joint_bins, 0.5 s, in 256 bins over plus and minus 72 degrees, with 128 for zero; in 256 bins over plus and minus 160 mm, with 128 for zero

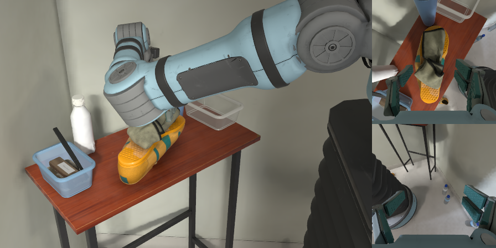R joints 26 31 36 81 -82 72, 420 -306 29, 26 73 -63, 93 -37 -4, 120. L joints 9 62 82 -111 73 -23, 410 509 159, 38 -8 -92, -25 -97 -2, 93. Torso joints 367. Camera -495 345 660, 86 7 -51, 9 -100 0

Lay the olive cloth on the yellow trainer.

128 128 128 128 128 128 255 100 171 155 166 106 151 197 128
